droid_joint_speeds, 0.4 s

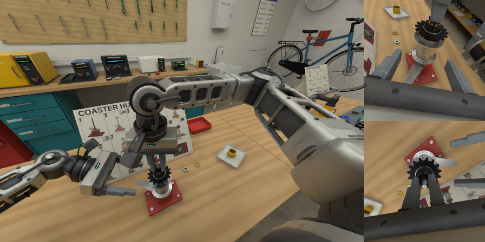R joints 97 32 -86 120 -81 93 -66, 337 -77 179, 0 0 -100, 42 91 0, 16. L joints 63 38 -79 95 -44 59 -81, 372 -11 124, -37 -85 -37, -92 40 0, 80. Torso joints 433. Base. Camera 119 -40 474, 74 -38 -56, -45 -89 0

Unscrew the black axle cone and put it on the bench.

[-0.07, -0.01, 0.08, -0.01, -0.03, 0.06, -2.18, 0.91, 0.00, 0.00, 0.00, 0.00, 0.00, 0.00, 0.00, 0.27, -0.001, 0.000, 0.000, 0.000]
